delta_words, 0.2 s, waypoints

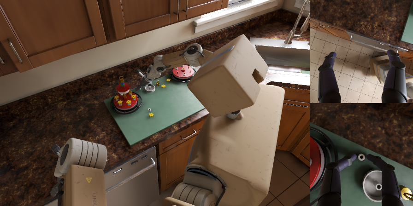R -145 889 1051, -47 81 35, 59 -1 81, 25, tips 0 -21 146, 0 21 147. L -292 623 303, -37 88 30, 63 0 78, 126, tips 0 75 146, 0 -74 147. Base. Camera 917, -3 70 71, 100 4 0

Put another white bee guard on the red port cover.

R down 1 tipaway 0 close 5t500505500i500495500 L right 0
